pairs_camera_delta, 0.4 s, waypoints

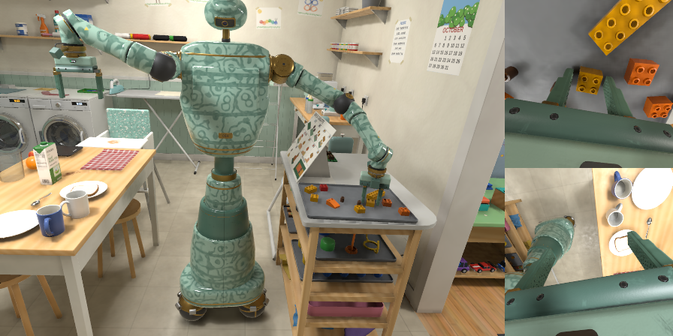R -567 -243 1037, -5 93 37, -99 0 -12, 110. L 489 137 1295, -4 92 39, 95 15 -28, 46. Base. Camera 610, 5 -93 -37

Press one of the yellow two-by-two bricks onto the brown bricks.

R: position x=+0 y=+0 z=+0 | L: position x=-1 y=+1 z=+0 grip=-45 | base forward=+0 left=+0 turn_left=+0.0
